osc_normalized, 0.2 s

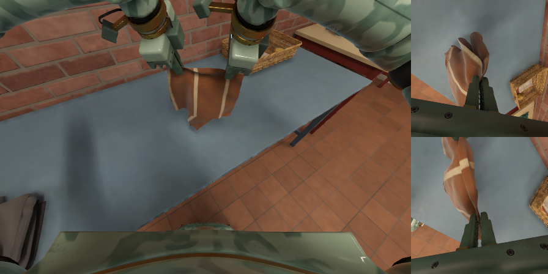R 506 -62 294, 44 9 -90, 90 -10 43, 7. L 525 73 295, 41 -19 -89, 90 -11 43, 4. Base. Head 0 56. Camera 164 0 497, 56 0 -83, 0 -100 0

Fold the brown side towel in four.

[0.083, -0.050, 0.031, 0.001, -0.006, 0.154, 0.91, -0.001, -0.037, 0.027, 0.001, 0.001, 0.136, 0.90, 0.000, 0.000, 0.000, 0.000, 0.000]
